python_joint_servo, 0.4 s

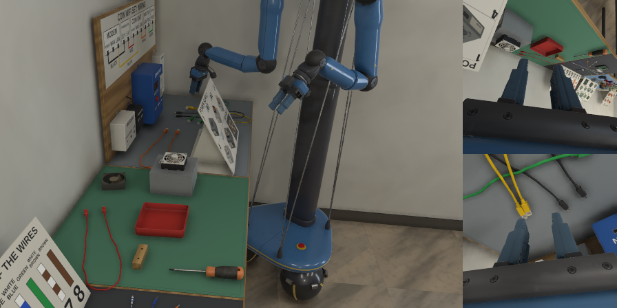R joints 75 -9 106 1 -83 1, 174 -562 128, 7 -24 -97, 97 24 2, 34. L joints -15 -22 138 0 -71 0, 426 121 298, 68 -18 -71, 26 96 0, 34. Torso joints 838. Base. Camera 1576 883 805, -68 -57 -46, -66 75 6
right.servo_j([1.312, -0.150, 1.857, 0.010, -1.450, 0.022])
right.gripper.move(0.034)
left.servo_j([-0.268, -0.382, 2.405, -0.003, -1.241, 0.000])
left.gripper.move(0.034)
torso.move(0.838)
base.move(0.000, 0.000, 0.000)

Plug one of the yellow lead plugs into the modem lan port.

right.servo_j([1.465, -0.173, 1.660, 0.097, -1.118, -0.266])
left.servo_j([-0.269, -0.380, 2.403, -0.005, -1.241, 0.002])
